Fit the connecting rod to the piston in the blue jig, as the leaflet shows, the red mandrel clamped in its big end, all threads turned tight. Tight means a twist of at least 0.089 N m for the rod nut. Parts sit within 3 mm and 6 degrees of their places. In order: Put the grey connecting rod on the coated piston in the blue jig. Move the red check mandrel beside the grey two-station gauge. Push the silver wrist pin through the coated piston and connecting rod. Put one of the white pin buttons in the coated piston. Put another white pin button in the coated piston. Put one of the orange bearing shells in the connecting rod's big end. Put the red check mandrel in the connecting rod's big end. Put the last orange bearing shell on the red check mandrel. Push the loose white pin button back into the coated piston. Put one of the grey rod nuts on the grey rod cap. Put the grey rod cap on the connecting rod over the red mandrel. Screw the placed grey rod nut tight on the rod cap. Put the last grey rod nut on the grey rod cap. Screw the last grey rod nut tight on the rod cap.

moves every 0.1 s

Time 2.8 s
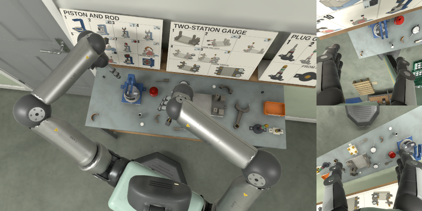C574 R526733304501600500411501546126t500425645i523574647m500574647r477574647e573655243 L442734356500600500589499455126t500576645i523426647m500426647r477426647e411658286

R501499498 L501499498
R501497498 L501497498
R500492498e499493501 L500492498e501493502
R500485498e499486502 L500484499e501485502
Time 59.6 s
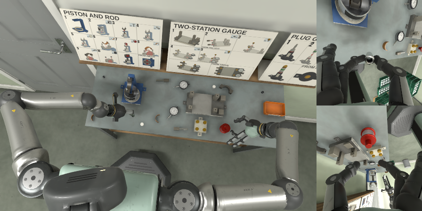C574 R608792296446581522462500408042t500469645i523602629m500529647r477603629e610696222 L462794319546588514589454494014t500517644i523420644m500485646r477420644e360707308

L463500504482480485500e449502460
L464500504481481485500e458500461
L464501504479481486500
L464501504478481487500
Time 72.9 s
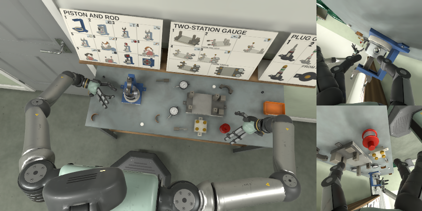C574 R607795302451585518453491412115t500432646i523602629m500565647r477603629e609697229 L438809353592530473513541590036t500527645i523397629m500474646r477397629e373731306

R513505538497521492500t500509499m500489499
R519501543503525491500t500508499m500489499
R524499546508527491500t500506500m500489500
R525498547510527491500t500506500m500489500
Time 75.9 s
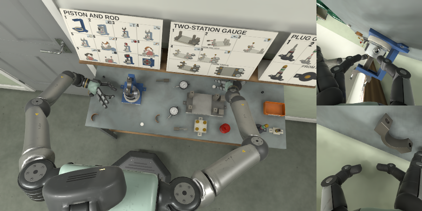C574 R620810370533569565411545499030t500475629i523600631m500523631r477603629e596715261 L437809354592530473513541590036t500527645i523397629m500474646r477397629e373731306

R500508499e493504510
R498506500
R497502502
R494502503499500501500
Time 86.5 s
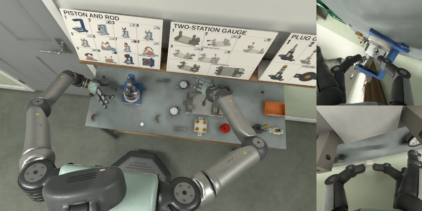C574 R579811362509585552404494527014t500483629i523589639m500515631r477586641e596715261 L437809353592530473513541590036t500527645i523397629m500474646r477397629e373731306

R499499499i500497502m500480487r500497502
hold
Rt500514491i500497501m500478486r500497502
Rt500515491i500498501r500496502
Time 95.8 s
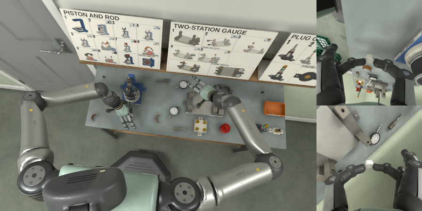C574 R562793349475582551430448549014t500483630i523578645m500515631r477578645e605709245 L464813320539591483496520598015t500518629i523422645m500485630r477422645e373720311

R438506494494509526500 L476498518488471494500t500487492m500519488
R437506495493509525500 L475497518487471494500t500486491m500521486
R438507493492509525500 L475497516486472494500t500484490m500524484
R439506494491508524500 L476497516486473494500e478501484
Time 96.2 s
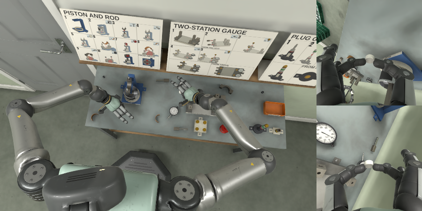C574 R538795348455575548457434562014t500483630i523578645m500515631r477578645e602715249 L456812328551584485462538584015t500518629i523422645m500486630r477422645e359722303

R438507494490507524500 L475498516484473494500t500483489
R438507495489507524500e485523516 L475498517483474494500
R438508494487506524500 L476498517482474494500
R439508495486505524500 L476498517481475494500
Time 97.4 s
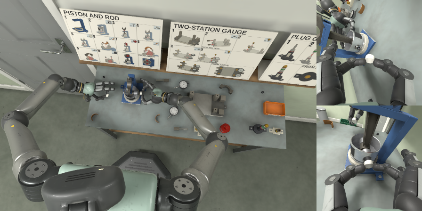C574 R480815353413539530519470594014t500483630i523578645m500515631r477578645e570747270 L429811351585551492451574454014t500517629i523422645m500486631r477422645e351730292

L511503508475482492500
L518505507475483492500t500487492
L523506505474485492500
L526507504473486492500m500520488
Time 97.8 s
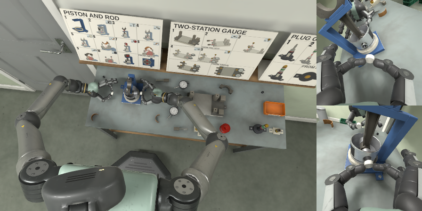C574 R480815353413539530519470594014t500483630i523578645m500515631r477578645e570747270 L436813354592540495472556423014t500517629i523422645m500486631r477422645e360739293

L529507504473487491500
L527506504474489491500
L522504503479491493500
L516503502485494495500
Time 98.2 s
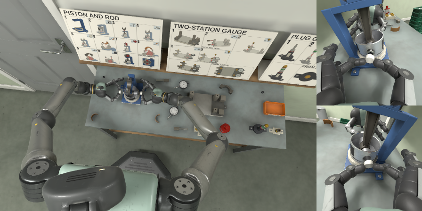C574 R480816353413539530519470594014t500483630i523578645m500515631r477578645e570747270 L447815357596527498492524403014t500517629i523422645m500486631r477422645e373746296

L508501499492497498500t500489493i500501500m500517489r500501500
L503498499t500492495m500512493
L500499498t500494496m500510495
hold
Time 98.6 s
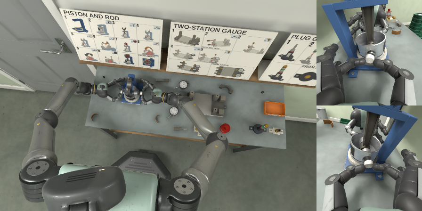C574 R480815353413539530519470594014t500483630i523578645m500515631r477578645e570747270 L449816357597525499494517402014t500517629i523423645m500485631r477423645e376747297

hold
Lm500511494
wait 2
L501498498
hold
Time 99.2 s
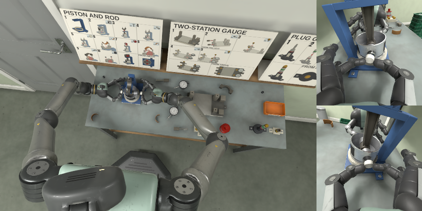C574 R480815353413539530519470594014t500483630i523578645m500515631r477578645e570747270 L449816357597525499494517402014t500518629i523423645m500486631r477423645e376747297

hold
hold
R498502499500497501500 L502499496500497499500
R495503500500495501500 L502500495500494499500
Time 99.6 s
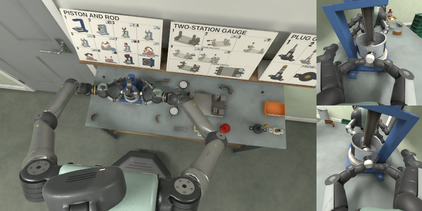C574 R479816353412539527516470594014t500483630i523578645m500515631r477578645e569747270 L450816357597524502497517402014t500518629i523423645m500486631r477423645e374748295

R492503500500494501500 L501501495500494499500t500493496i500499500m500512493r500499500
R493503500500494501500 L500499496500494499500t500493497m500511494
R496502500500496501500 L500499497500496499500
Lm500511493
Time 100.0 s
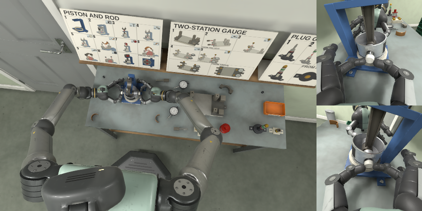C574 R477818353410537521510470595014t500483630i523578645m500515631r477578645e564746275 L449816356597523508504517402014t500518629i523422645m500486631r477422645e370753287

hold
hold
Lt500493496
hold
L502499499500499500500
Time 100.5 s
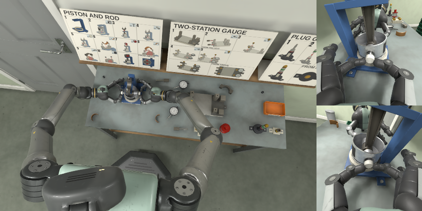C574 R477818353410537521510470595014t500483630i523578645m500515631r477578645e564746275 L450816356597523508504517402014t500518630i523422645m500486631r477422645e370753287

L503499499500499501500
L504499499
L504498499
L504498499
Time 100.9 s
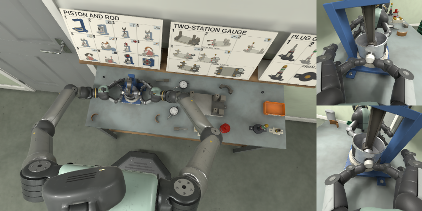C574 R477818353410537521510470595014t500483630i523578645m500515631r477578645e564746275 L451816356597524509505517402014t500518630i523422645m500486631r477422645e370754286

L504499499
hold
hold
hold
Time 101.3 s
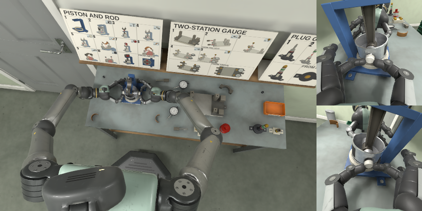C574 R477818353410537521510470595014t500483630i523578645m500515631r477578645e564746275 L452816356597524509505517402014t500518630i523422645m500486631r477422645e370754286

R499499499500500499500
R498499499
R497498499500500499500 L501499498
R497498499500500498500 L502498498
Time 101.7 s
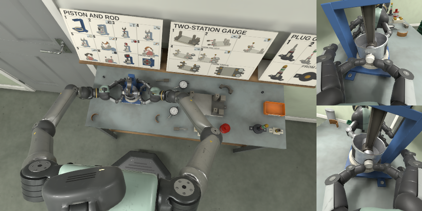C574 R476817354410539521510470595014t500483630i523578645m500515631r477578645e564746276 L452816356597524509505517402014t500518630i523422645m500486631r477422645e370754286

hold
L501498499
R500499499
L501499499
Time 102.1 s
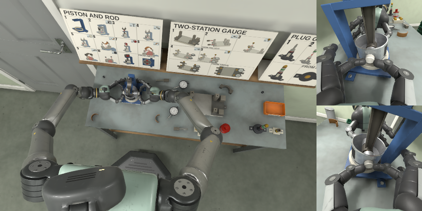C574 R476817354411540521509470595014t500483630i523578645m500515631r477578645e564746276 L452816356597524509505517402014t500518630i523422645m500486631r477422645e370754286

R500499500 L502499499
hold
R500499499 L501499499
hold
R500500498 L501500499
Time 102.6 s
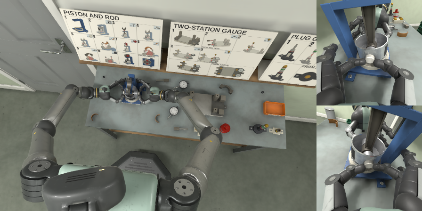C574 R476817354411540521509470595014t500483630i523578645m500515631r477578645e564746276 L452816356597524509505517402014t500518630i523422645m500486631r477422645e371754287

L501500498
hold
R499499498 L501498498
L501498498
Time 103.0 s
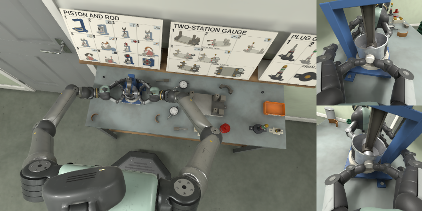C574 R475817354411540521509470595014t500483630i523578645m500515631r477578645e564746276 L453816356597524509505517402014t500518629i523422645m500486631r477422645e371754286

L501498498
hold
R500498499
L501498499
hold
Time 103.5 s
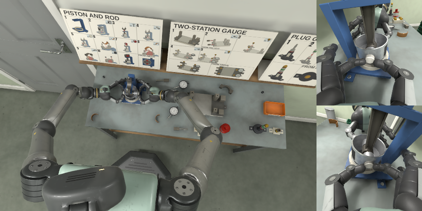C574 R475817354411540521509470595014t500483630i523578645m500515631r477578645e564746276 L453816356597524509505517402014t500518629i523422645m500486631r477422645e371754286

R500499499
hold
R499499499 L502499499
hold
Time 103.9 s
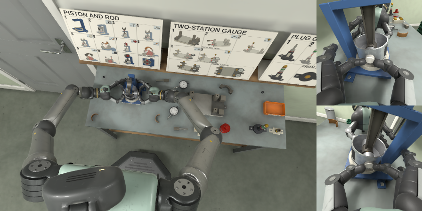C574 R475817354411540521509470595014t500483629i523578645m500515631r477578645e563746276 L453816356597524509505517402014t500518629i523422645m500486631r477422645e371754286

Lt500492495m500513492
Lt500490495m500516491
R499499499 Lt500489494m500518489
L502498499t500487493m500520487
R498499499 L503498499t500486491m500522485
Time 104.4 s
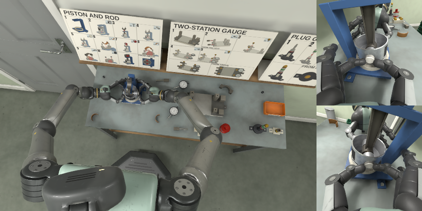C574 R475817354411540521509470595014t500483629i523578645m500515631r477578645e563746276 L453816356597524509505517402014t500518629i523422645m500486631r477422645e371754286

R497499499 Lt500485491m500524484
Rm500479486 L504498498
R496499499
Rt500514492m500477485 Lm500524484
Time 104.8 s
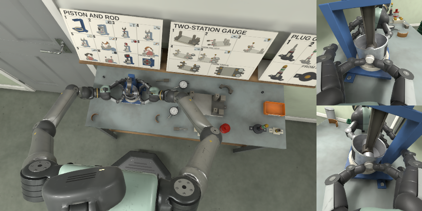C574 R475817354411540521509470595014t500483629i523578645m500515631r477578645e563746276 L453816356597524509505517402014t500517629i523422645m500485631r477422645e371754286

hold
Rm500476484
hold
hold
Rt500507496m500487493 Lt500492496m500513493
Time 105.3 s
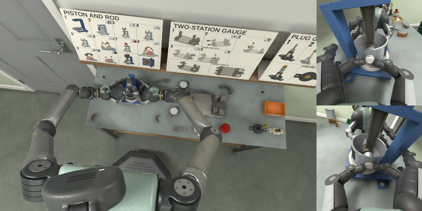C574 R475817354411540521509470595014t500483629i523578645m500515631r477578645e563746276 L453816356597524509505517402014t500517629i523422645m500485631r477422645e371754286

Rt500501500m500499500 Lt500499500m500501500
Rt500499500m500501500 Lt500501500m500499500
L504499499
Rt500498501m500501500 Lt500502501m500499500
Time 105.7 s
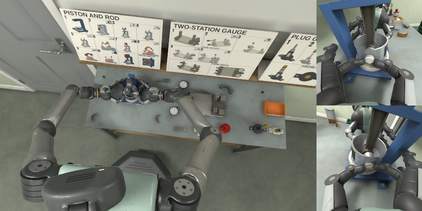C574 R475818354411540521509470595015t500483628i523578645m500516631r477578645e563746276 L453816356597524509505517402016t500517628i523422645m500484631r477422645e371754286

Rt500497501m500502500 Lt500503501m500499500
Rt500495501m500505500 Lt500505501m500497500
Rt500494501 L503498498t500506501m500496500
Rt500494502m500505501 Lt500506502m500497500
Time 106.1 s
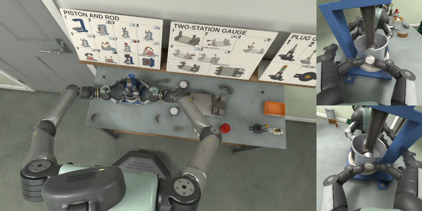C574 R474817354411540521509470595022t500480628i523578645m500519631r477578645e563746276 L454816356597524509505517402021t500520628i523422645m500481631r477422645e371754286

Rt500494502m500502501 Lt500506502m500499500
Rm500500501 Lt500505503
Rm500499500
hold
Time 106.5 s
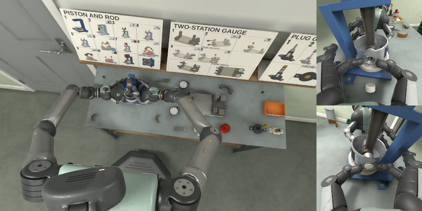C574 R474817354411540521509470595027t500476629i523578645m500521632r477578645e563746276 L454816356597524509505517402025t500523628i523422645m500481631r477422645e371754286

Lt500503503
R500499498t500501501i500524485m500498499r500523485 L500500499t500502503
R505499498t500502500m500496498r500524484e501496502 L496500499
R508499501t500505499i500517489m500493497r500517489 L493499501
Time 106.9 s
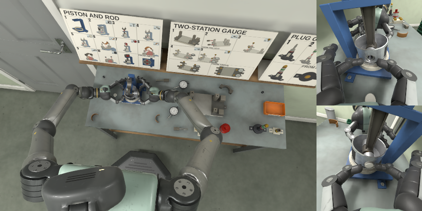C574 R476817354411540521509470595024t500477629i523598633m500518631r477597634e564746276 L453816356597523509505517402027t500525631i523422645m500481631r477422645e371754287

R509498507t500506498i500499500m500491496r500499501 L492499506t500498500i500493497r500493497
R506498509t500502500i500503497m500502501r500504497 L495499510t500496498i500486492r500486492
R501498510 L500498509i500483490r500486492
R496499507m500506502r500506495 L503498506i500484489r500487491
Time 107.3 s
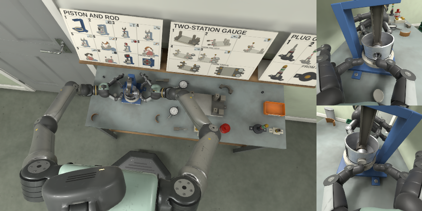C574 R477817358411540521509470595020t500480629i523601630m500517630r477601631e562744279 L451816360597524509505517402024t500522630i523408637m500481631r477409638e373751291

R495499502 L505498501t500498499i500488491r500488491
R496499498 L505499498r500490492
R496498498 L505499497i500495496
R496499499 L505498498
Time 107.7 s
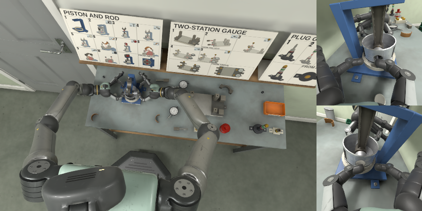C574 R475817358411540521509470595022t500480629i523602629m500519631r477602629e560744280 L453816361597524509505517402023t500521629i523398630m500481631r477399630e375751291

R495499499 L504498499
L503499499r500499499
R496499499t500499501
hold
Rt500498502
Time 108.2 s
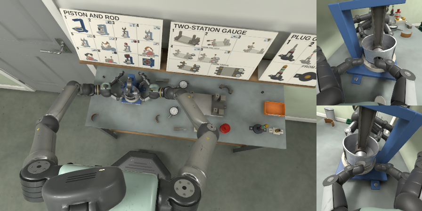C574 R475817358411540521509470595021t500480627i523602629m500519631r477602629e560744280 L454816361597524509505517402022t500520628i523397629m500481631r477398629e375752292

R497498499500501501500 L502499499
R497498499500502501500t500498503 L502499500500501500500
R497499498501503500500t500498503 L502499500500503500500t500501501
R497499497501504500500 L502499500500503500500
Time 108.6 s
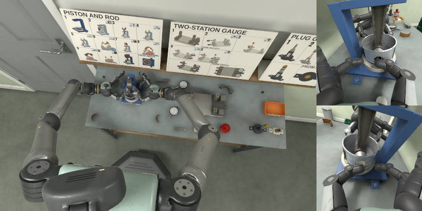C574 R475817358411540523512470595021t500480628i523602629m500519631r477602629e561745278 L454816361597524507503517401022t500520628i523397629m500481631r477398629e377750294

R497499497500504500500 L502498500500503500500
R497499497500503500500t500497503 L502498500500503500500
R497499498500502501500
Rt500496503 L501498499500501500500t500500501
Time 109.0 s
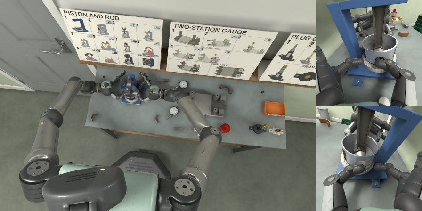C574 R475817358412539527516470594021t500480628i523602629m500519631r477602629e563747276 L455816361597524503499517401022t500521629i523397629m500481631r477398629e381747298

R499499497500501500500t500496503 L497498499
R504499497 L492498500
R513497495t500496503 L484498499
R522493493t500499500 L476495498
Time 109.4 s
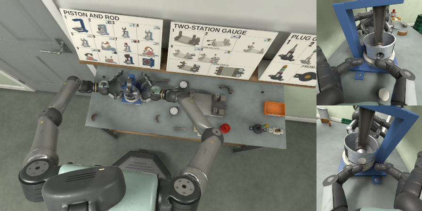C574 R479816357413540528516470594024t500477631i523602629m500519631r477602629e565746274 L449816362597524502498517401023t500521630i523397629m500481631r477398629e380746299

R524491493t500501498 L475493498
R519492494t500502498 L480494497t500500499
R513494496 L488495498
hold
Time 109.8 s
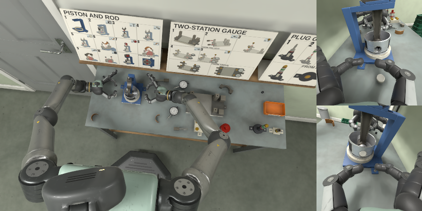C574 R486814355413540528517470594023t500478629i523602629m500519631r477602629e571744271 L442814362597524502498517401022t500521629i523397629m500481631r477398629e376744299

R501499499 L499498498
L500499498
hold
hold
L501498498
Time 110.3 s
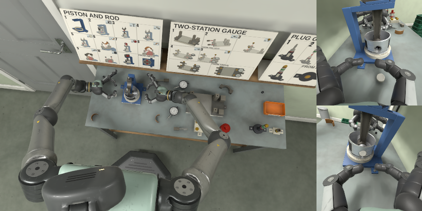C574 R486814355412540528516470594023t500479629i523602629m500519631r477602629e572744271 L442814362597524502498517401022t500521629i523397629m500481631r477398629e376744299

L499498498503501501500t500504500m500497499
L496497497508502504500
L492496496515504507500m500497500
L488495494521507510500
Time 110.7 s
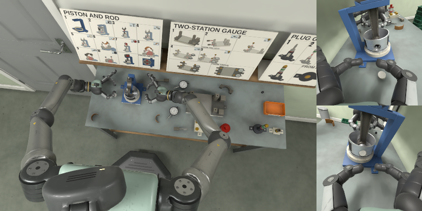C574 R486814355412540528516470594023t500479629i523602629m500519631r477602629e572744271 L440814361596529502494528404028t500524629i523397629m500478630r477398629e371743297

L486493495524509512500
L485493495525510513500m500499500
L486494495525512513500
L486495495524513513500
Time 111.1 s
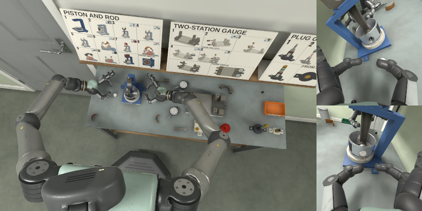C574 R486814355412540528516470594023t500479629i523602629m500519631r477602629e572744271 L434812360590543503476555420029t500525629i523397629m500477631r477398629e358739291

L486494496524514513500
L486494495522515513500e484480501
L486494495522516513500e486479502
L486494495521517512500
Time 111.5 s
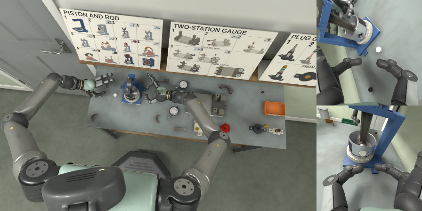C574 R486814355412540528516470594023t500479629i523602629m500519631r477602629e572744271 L427810358579561502446572457030t500525629i523397629m500477631r477398629e350730290

L487494496520518512500
L487495496519519513500
L490496496518520513500
L493496496518521513500
